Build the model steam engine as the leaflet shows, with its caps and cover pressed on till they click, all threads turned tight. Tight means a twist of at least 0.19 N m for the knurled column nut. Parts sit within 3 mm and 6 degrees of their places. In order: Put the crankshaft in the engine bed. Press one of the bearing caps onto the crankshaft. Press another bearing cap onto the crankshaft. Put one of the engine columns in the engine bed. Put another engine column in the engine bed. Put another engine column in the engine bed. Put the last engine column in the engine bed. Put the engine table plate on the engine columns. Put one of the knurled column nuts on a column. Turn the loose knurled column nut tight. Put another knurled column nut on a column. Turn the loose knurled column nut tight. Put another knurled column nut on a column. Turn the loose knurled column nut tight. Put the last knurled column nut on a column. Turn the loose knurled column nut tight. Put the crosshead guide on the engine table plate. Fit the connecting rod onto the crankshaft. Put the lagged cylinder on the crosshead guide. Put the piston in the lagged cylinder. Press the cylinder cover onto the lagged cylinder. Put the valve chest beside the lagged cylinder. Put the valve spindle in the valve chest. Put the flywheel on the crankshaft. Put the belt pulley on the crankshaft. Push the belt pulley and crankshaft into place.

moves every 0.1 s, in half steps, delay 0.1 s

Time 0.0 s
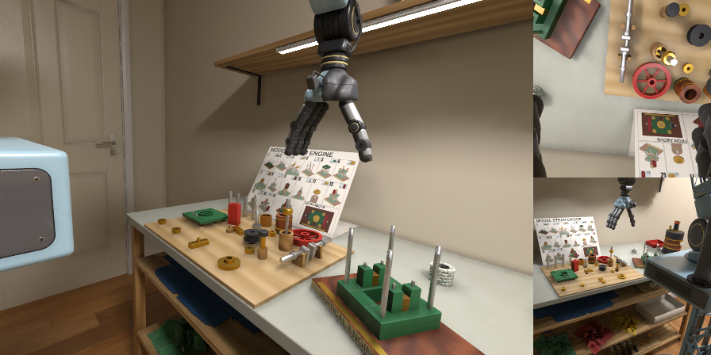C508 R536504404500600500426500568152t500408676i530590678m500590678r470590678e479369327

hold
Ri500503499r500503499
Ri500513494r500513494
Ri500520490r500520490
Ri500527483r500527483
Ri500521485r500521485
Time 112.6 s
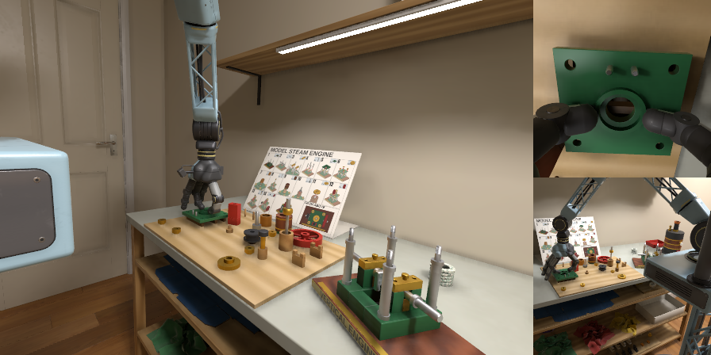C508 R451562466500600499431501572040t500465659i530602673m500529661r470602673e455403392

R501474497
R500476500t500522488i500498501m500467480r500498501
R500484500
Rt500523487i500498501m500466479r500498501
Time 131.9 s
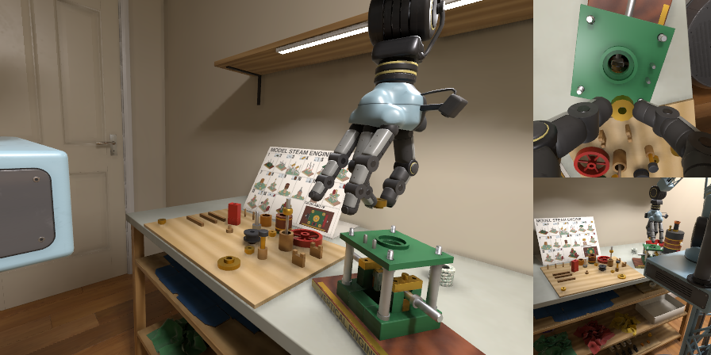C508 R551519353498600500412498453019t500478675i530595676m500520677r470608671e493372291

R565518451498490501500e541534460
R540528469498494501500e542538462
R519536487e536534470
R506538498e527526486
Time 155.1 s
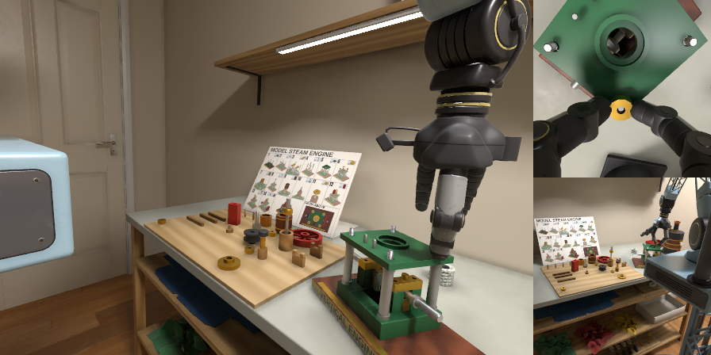C508 R566532342502600504561496579018t500477676i530626655m500519677r470626656e494375314

R500500500500596500500
R499500498498598501500
R498500501498598501500
R498500501497598499500
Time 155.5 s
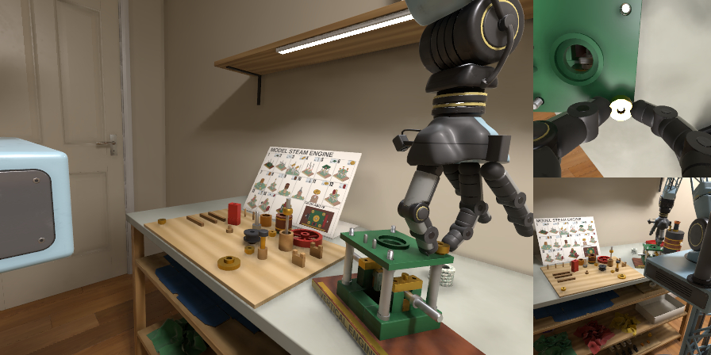C508 R566532342504600501598496518018t500477676i530626655m500518677r470626656e490375325

R497500499497598499500
R498500501500596500500
R498500501500596500500
R497500499498598501500
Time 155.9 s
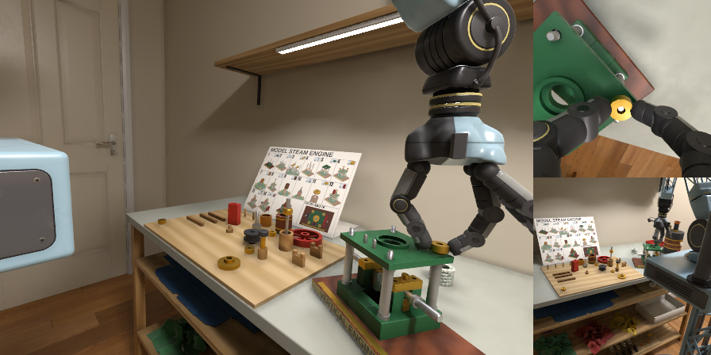C508 R566532342504600498585496448018t500477676i530626655m500519677r470626656e487376336

R498500501498598501500t500500499
R498500501500598500500t500501499
R498502501500600500500
R498502505498602501500t500506497
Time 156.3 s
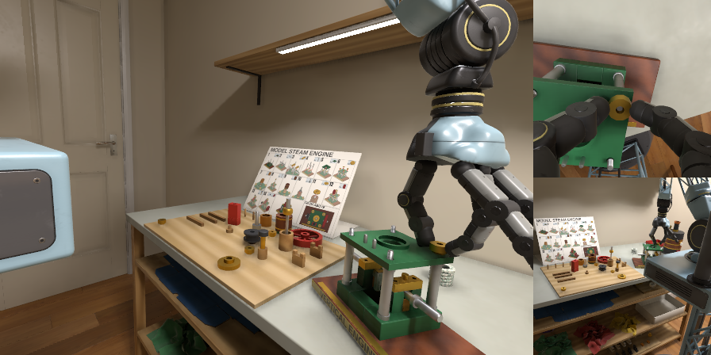C508 R566532341501600496528496404019t500474677i530626655m500517677r470626655e484380347

R499502504498602501500t500509497
R499502504500600500500t500512496
R499500504500600500500
R501500504500602500500
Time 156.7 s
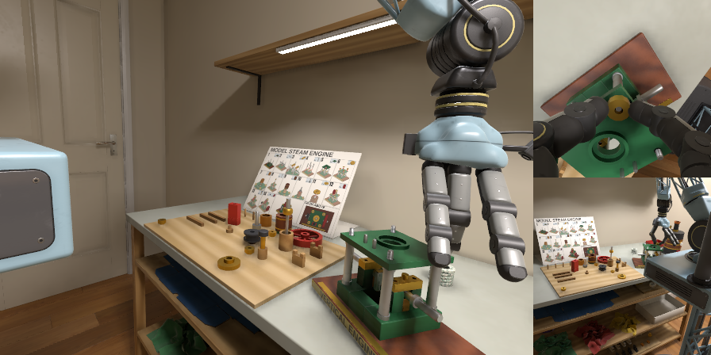C508 R566532341498600496454496411019t500475676i530626655m500516677r470626655e482385358

R501502504500600500500
R503500501500598500500
R503500501501594502500
R503500501501586502500
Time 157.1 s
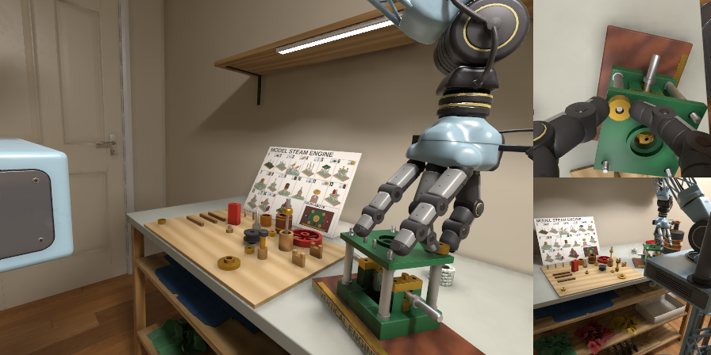C508 R566532341496600498406496467019t500475676i530626655m500517677r470626655e481392368

R503500501500564500500
R503500501500532500500
R502500499500508500500
hold
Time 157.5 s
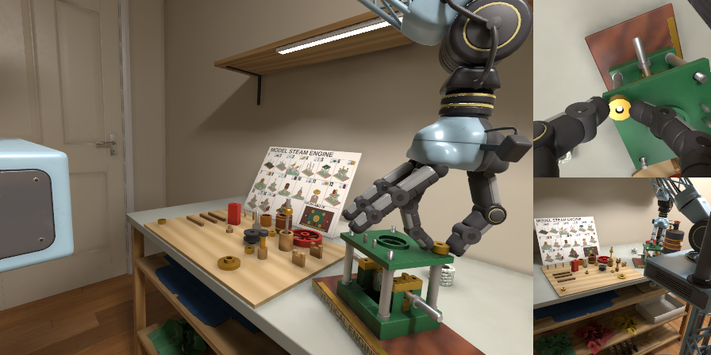C508 R566532342496600500401496513019t500475676i530626655m500517677r470626655e480396373

hold
Rt500501500m500489496
R502500499500494500500t500501500m500499500
R502498499500468500500t500499500m500501500
